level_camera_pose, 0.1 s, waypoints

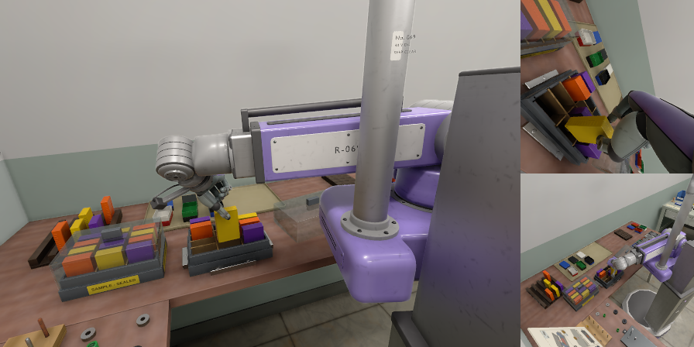R -106 292 561, 48 87 15, -29 0 96, 2, tips 15 31 122, 16 63 122, 7 33 70, -8 28 65, -16 31 56. Base. Camera 441, -2 33 95, 100 5 0
R473573390548587515471500596002t500500500i500500500m500500500r500500500l500500500 B500500500

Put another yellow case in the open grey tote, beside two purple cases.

R473573390548587515471500596000t501513496i502490497m500500501r500500498l501500501
